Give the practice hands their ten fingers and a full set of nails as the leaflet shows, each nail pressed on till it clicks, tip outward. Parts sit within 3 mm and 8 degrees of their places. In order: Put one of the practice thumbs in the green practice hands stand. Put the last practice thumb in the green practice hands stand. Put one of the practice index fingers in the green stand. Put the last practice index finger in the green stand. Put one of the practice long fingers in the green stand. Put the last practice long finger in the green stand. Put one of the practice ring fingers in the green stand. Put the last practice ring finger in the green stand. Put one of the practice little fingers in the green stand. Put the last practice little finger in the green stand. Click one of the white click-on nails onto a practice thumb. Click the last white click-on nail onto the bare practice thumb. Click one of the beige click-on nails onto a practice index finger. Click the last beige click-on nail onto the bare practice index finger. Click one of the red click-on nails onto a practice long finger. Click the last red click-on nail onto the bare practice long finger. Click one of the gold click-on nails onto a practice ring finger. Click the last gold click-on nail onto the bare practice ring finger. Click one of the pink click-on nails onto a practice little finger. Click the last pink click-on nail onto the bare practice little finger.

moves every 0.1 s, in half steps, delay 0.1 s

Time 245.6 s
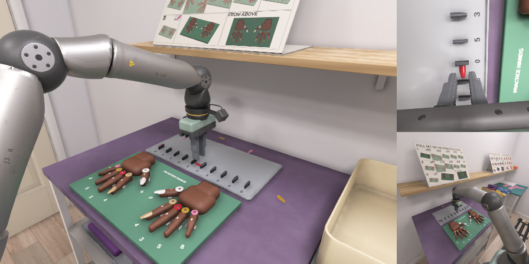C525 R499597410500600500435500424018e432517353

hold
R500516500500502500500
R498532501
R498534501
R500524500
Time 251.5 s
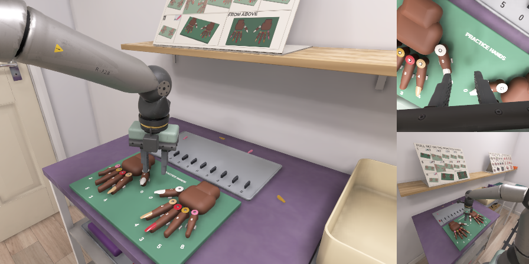C525 R469591391489599508599511503036e420502326

R492500633519436503500e527534589
R495502630519438503500
R495502614518446501500
R495504596515454500500
R497508587515458500500
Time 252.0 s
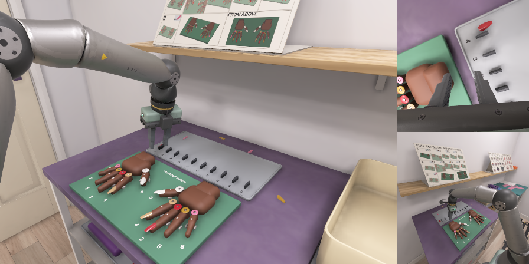C525 R467592427479597515578507562036e428512348

R498514582515460500500
R497520567513468501500
R497524552511478500500
R500516529506488499500
hold
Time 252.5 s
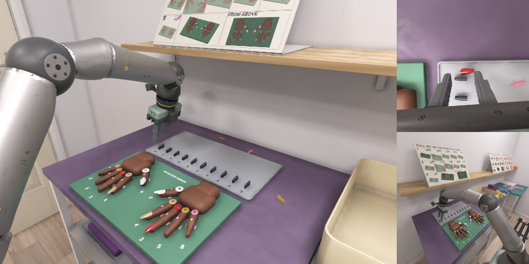C525 R466596444475595518559500581036e434521358

hold
hold
R496518502500498500500
R492532506
R492534506500498500500
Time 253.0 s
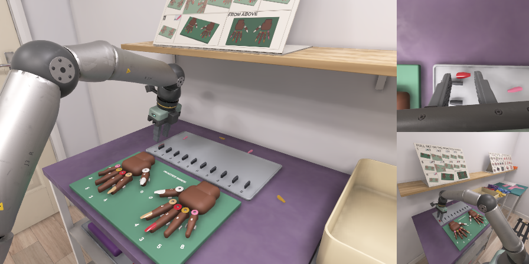C525 R465600444475595518558500581036e434522359

R493522503
R496514502
hold
R500502500
R500500500500500500497
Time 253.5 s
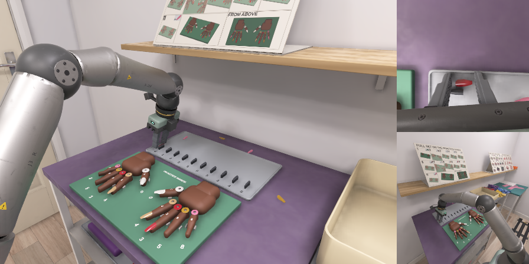C525 R464603445475595518558500582036e434523360

R500500500500500500496
R500502500500500500497
hold
R500500500500500500497
hold
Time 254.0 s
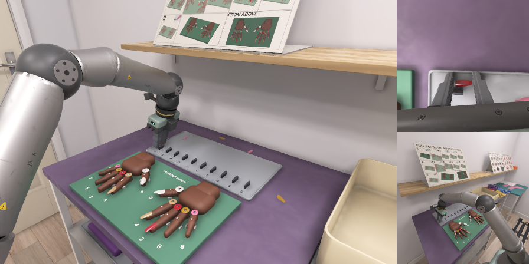C525 R464603445475595518558500582027e434523360

R500500500500500500497
hold
R500496500
R500472500500500500496
R500448496500504500508
R497448469492528497500e467468471
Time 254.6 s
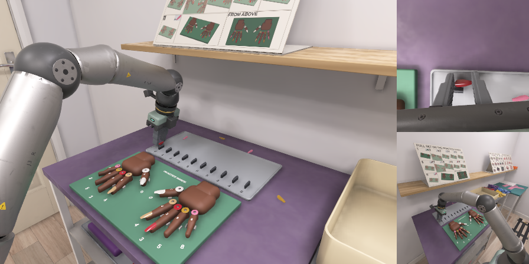C525 R464598444475595518559500581027e433521358

R493460442485552496500
R490474434487558495500
R494488433487558495500
R491496416487574495500
R489498398488592492500
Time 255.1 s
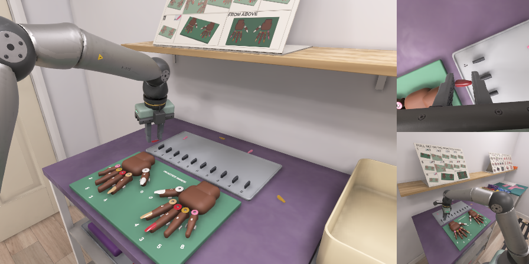C525 R462592425490598517594504535027e421509343

R488498391491598491500
R488500391495598489500
R490500395500594489500
R490500399504590489500
R489500404507588490500
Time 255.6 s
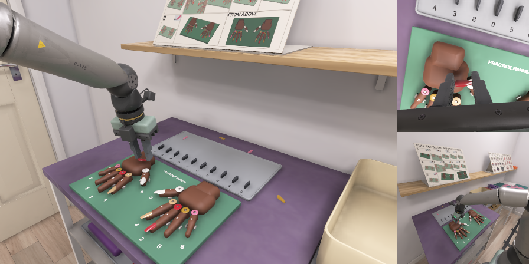C525 R459592393515598514580496440027e413499314

R490502406511586491500
R492508418513576490500
R493522440512556492500
R496534462506534495500
R498540481504518498500
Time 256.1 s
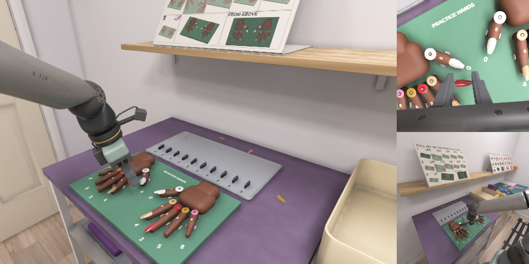C525 R457597376529595511538500407027e413498295

R499534492
R499520498500502500500
hold
hold
R500500500
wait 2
R500500500500500500515
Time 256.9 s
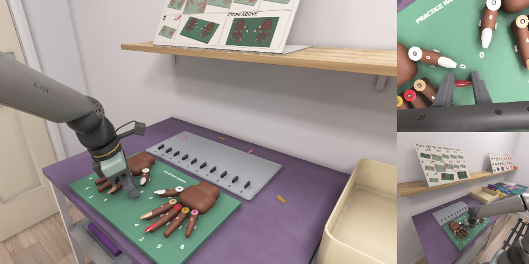C525 R457601376529595511536500407027e413498297

R500500500500500500505
hold
hold
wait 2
R500494500
R495478498
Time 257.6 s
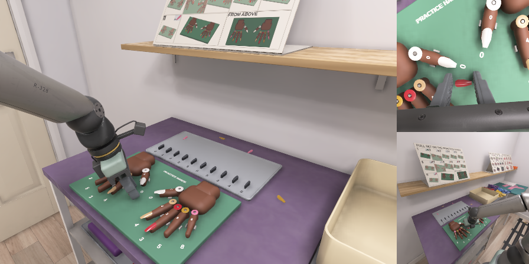C525 R457601376529595511536500407032e413498297

R490470498496492502500
R493480499488468503500
R498492501482450504500
R500494500483444506500
R500494500481440506486
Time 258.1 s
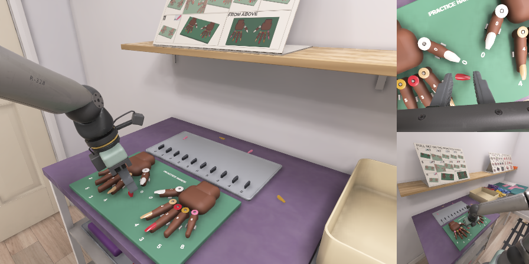C525 R456596375524597509560493420032e414499294

R498494501480428509500
R496496502481418511500
R496496502483414510500
R496496502483412512500
R498494501486416513500
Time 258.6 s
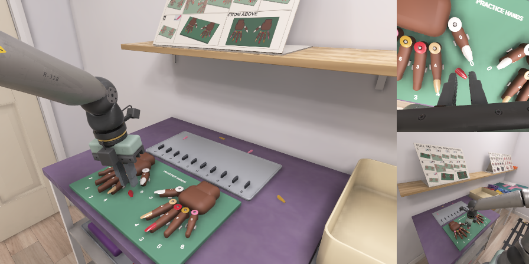C525 R455594376508600504599492491018e414498299

R497496499491426513500
R497502499493444510500
R498506501496464506500
R500504500499484503500
R502500499
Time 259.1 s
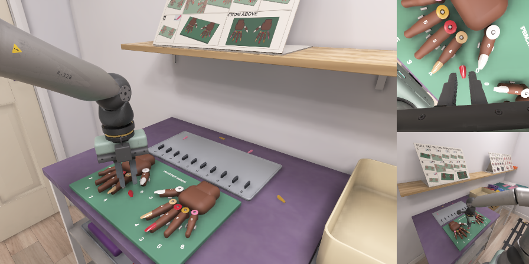C525 R454595376500600500593500536018e414498304

hold
hold
R500518500
R500534500
R500532500
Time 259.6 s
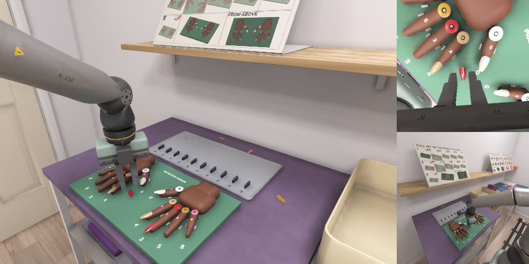C525 R455599376500600500593500536018e414498306

R499524498
R500514500
R500508500
hold
R500500500500500500491
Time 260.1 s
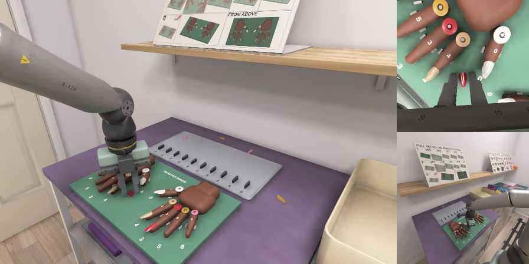C525 R455602375500600500593500536017e414499308

hold
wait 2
R500498500500500500497
R500480500
R496462502500506500500
R480468505500530500500
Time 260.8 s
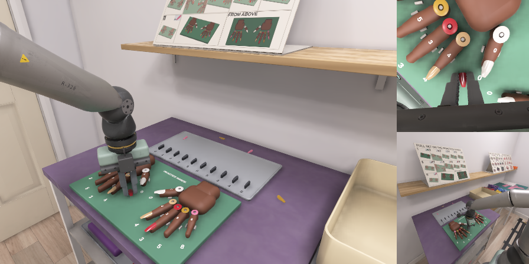C525 R454599375500600500594500535012e414498306

R461486507502556499500
R453494508502570499500
R451492509502574499500
R446490511500582500500
R443490510503586501500
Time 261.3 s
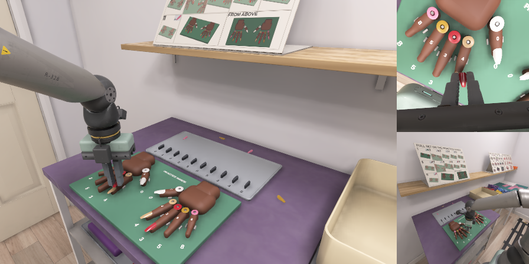C525 R441594378501600501595499469012e414498300

R455506507503568501500
R471518504501544502500
R486514504500522500500
hold
hold
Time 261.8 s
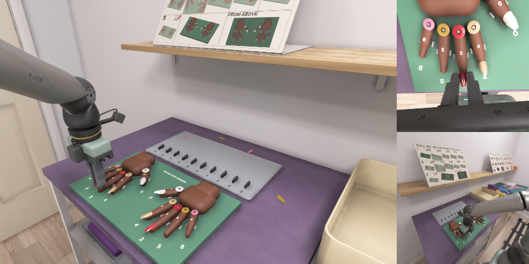C525 R434596379502600501578499437012e413498300

R500502500
hold
R499506498
R499510498
R499510498
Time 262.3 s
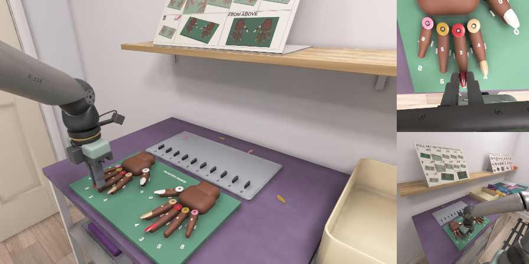C525 R434598379502600501578500437012e413498300

R500508500
R500506500
R500504500
hold
R500502500
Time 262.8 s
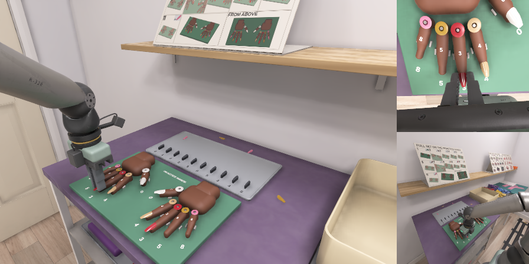C525 R434599379502600502578500437012e413498301

hold
hold
R500502500500500500506
hold
hold
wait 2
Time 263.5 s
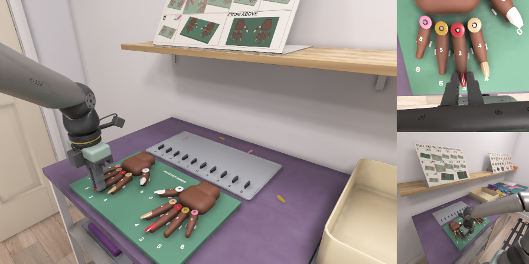C525 R434599379502600502578500437018e413498301

hold
hold
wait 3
R500486500
R500464500
R522458519502500499500
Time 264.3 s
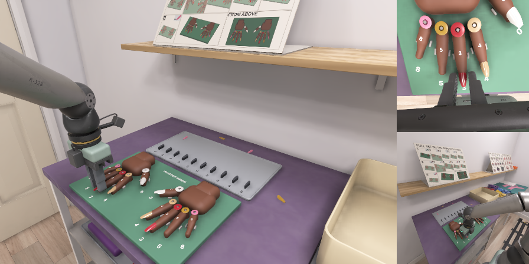C525 R434596379502600502578500437018e413498299

R561472553504500498500
R587488577505502496518
R594496582506502493500
R596500582507500492500e498516602
R597502583508500494500
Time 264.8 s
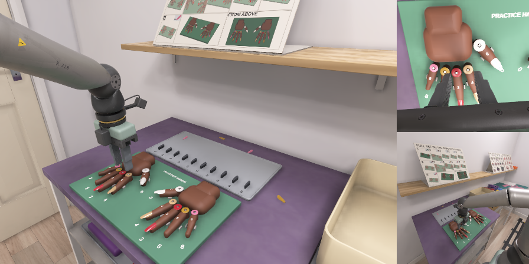C525 R453591396505600506577500436036e412500320

R595500584508502494500
R597500583507502492500
R594502582507502492500
R594504582510502493500
R594510582510500493500
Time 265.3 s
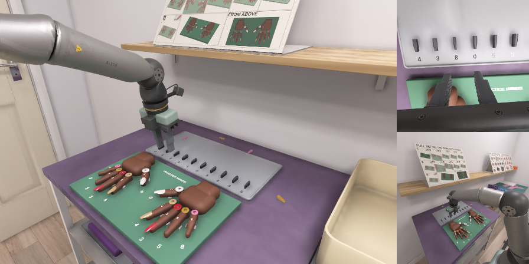C525 R479592419511599512576499435036e419510347

R593522581507500492500
R592528581508502494500
R590522578508502494500
R579512568508502494500
R561504553506500495500e542556540
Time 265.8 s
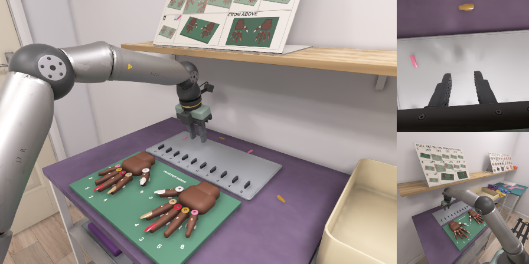C525 R504596441516597518576500435036e435528366

R557496549505500496500
R565490561506502495500
R562498555506502495500
R545514537
R525518522504500498500
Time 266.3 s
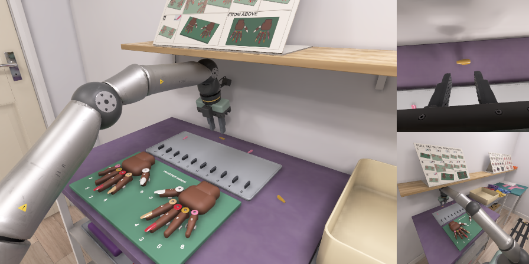C525 R520596455520595522575499434036e450549374

hold
R501500502
hold
hold
R504516505
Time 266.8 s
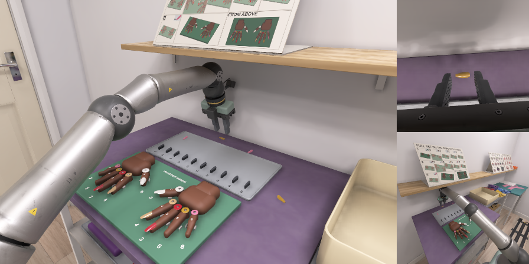C525 R522598457521595523575500434036e451550375

R506532508
R506534508500502500500
R505522506
R504514505
hold
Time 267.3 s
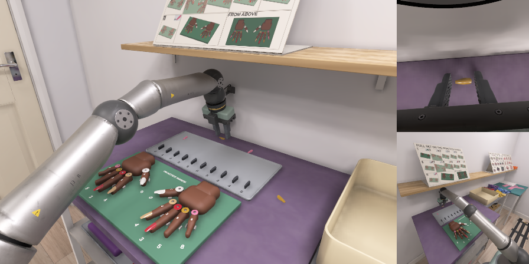C525 R524605458521595523575500433036e453554376

R500502500
R500502500500500500497
hold
R500502500500500500497
hold
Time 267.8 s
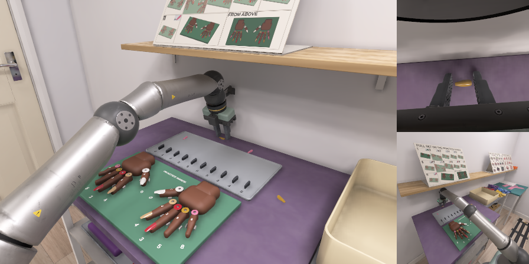C525 R524605459521595523575500433029e453554376

R500502500500500500497
hold
R500502500498500501497
hold
R500498500500500500500
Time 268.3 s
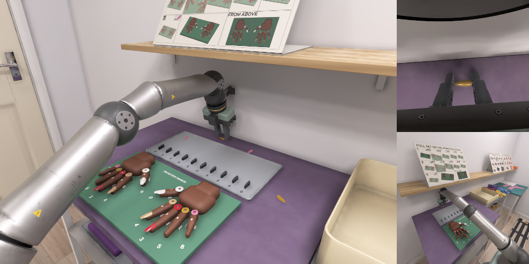C525 R523605458520595523575500433027e453555376

R500476500500500500496
R497454497500498500508
R481456478498484501500
R461470458495470502500
R451484450495464502500
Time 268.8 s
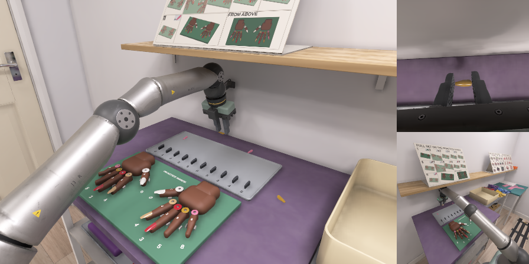C525 R521597455518595523580499440027e449545372

R454502451495466502500
R448506442495460502500
R431504426495448502500e457420443
R421494413495440502500
R415488409495436504500
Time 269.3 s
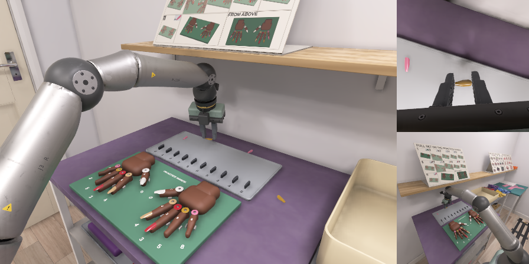C525 R505597438507597524598499478027e438522357

R416488406498434505500
R414490407502434504500
R418494410504434505500
R418496410506436504500
R431506424506446504500
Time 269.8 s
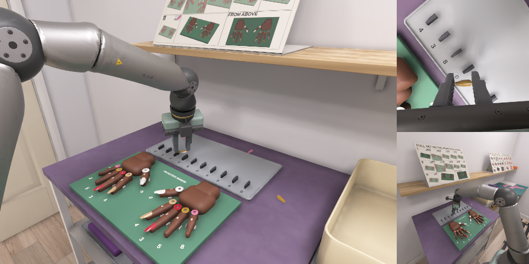C525 R479594410487596525589500545027e429506333

R448516444503460503500
R470526467502476504500
R486532484501490502500
R498528495500496500500
R499514498
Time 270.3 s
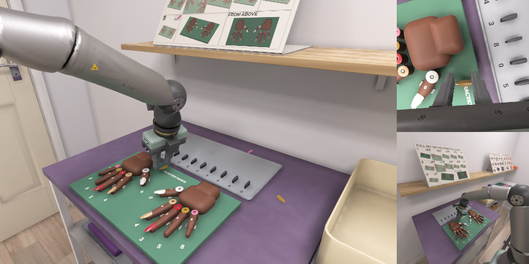C525 R471601401481595524578500563027e428504328

hold
hold
R500500500500500500514
R500500500500500500505
hold
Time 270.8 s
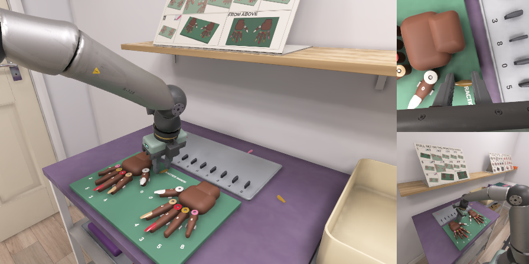C525 R471601401481595524577500563041e428504328

hold
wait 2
R500496500
R505482496
R506472493498506501500
R504478494491526504500
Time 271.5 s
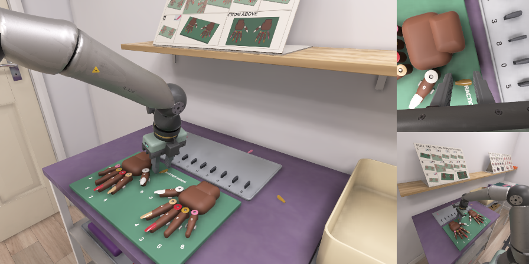C525 R472599400481595524578500563032e427504326

R502488499485546505500
R503494501482554504500
R502494499482560504485
R502496499479572503500
R502494499477580502500
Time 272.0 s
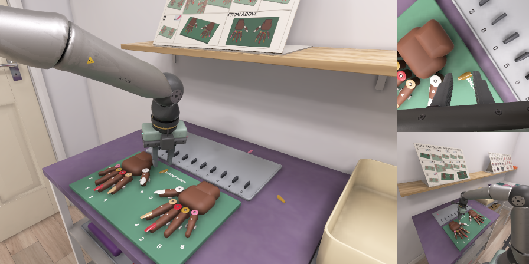C525 R473596400487598517598510518017e425503328

R503496501478586501500e485502520
R504496500479586498500
R502494499480584496500
R504496498484578494500
R502502499489558494500
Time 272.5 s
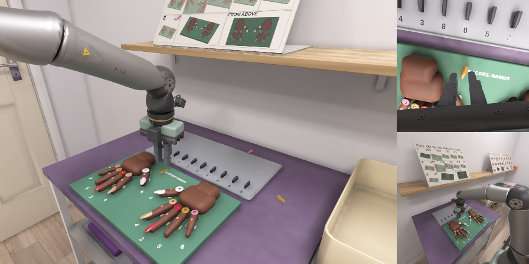C525 R473594400497600504580505441017e421504332

R502504499494540496500
R500502500499520498500
hold
R500500500500500500500
hold
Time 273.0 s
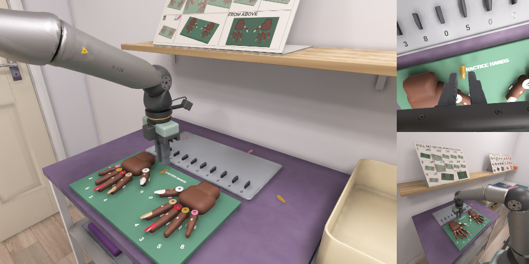C525 R474595399500600500563500422017e420504333

R500504500
R500520500500502500500
R500534500500504500500
R500532500
R500524500
R500514500
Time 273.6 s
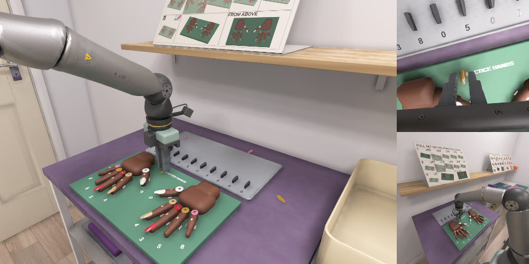C525 R474601400500600500562500421017e421506336

R500506500
R500502500
R500502500500500500491
hold
hold
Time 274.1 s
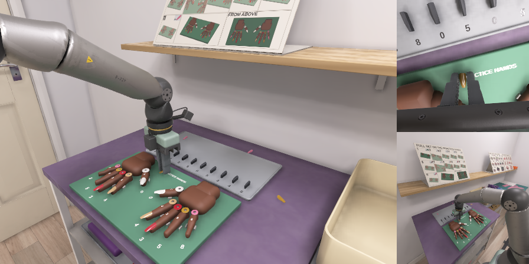C525 R474602400500600500562500421010e421506336

hold
R500496500
R500474500
R492452497
R462452489
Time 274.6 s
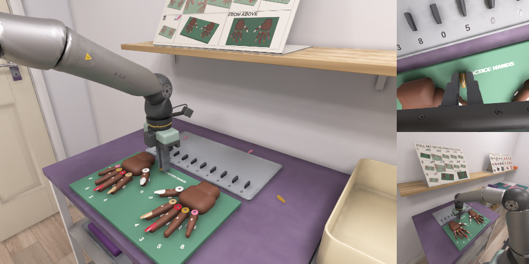C525 R473597399500600500562500421010e420505334

R428462482
R403478474499498498500
R389494469
R384500467
R387502468502498499500
